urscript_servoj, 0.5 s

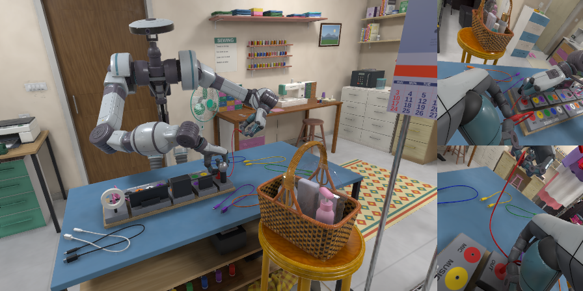R joints 72 8 -65 81 80 -68 -48, 629 251 68, 2 10 -99, -26 96 9, 0, tips 24 47 134, 27 68 136, 9 56 79. L joints -15 57 34 120 99 -60 32, 476 403 192, -7 -80 -60, -97 -9 22, 0, tips 24 -44 133, 27 -68 136, 9 -56 79. Torso joints 518. Base. Camera 1617 83 576, -92 16 -35, 19 98 -4
servoj([1.2540, 0.1445, -1.1337, 1.4179, 1.3928, -1.1903, -0.8350]) # right
rq_move(255) # right
set_thumb([0.024, 0.047, 0.134]) # right
set_index([0.027, 0.068, 0.136]) # right
set_middle([0.009, 0.056, 0.079]) # right
servoj([-0.2598, 0.9980, 0.5863, 2.1027, 1.7213, -1.0491, 0.5634]) # left
rq_move(255) # left
set_thumb([0.024, -0.044, 0.133]) # left
set_index([0.027, -0.068, 0.136]) # left
set_middle([0.009, -0.056, 0.079]) # left
set_torso([0.518])
set_base([0.000, 0.000, 0.0000])

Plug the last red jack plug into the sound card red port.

servoj([1.2550, 0.1451, -1.1324, 1.4202, 1.3936, -1.1918, -0.8332]) # right
rq_move(246) # right
set_thumb([0.024, 0.038, 0.133]) # right
set_index([0.026, 0.078, 0.135]) # right
set_middle([0.009, 0.056, 0.089]) # right
rq_move(254) # left
set_thumb([0.024, -0.049, 0.131]) # left
set_index([0.028, -0.061, 0.132]) # left
set_middle([0.009, -0.056, 0.080]) # left
set_base([0.000, 0.000, -0.0003])
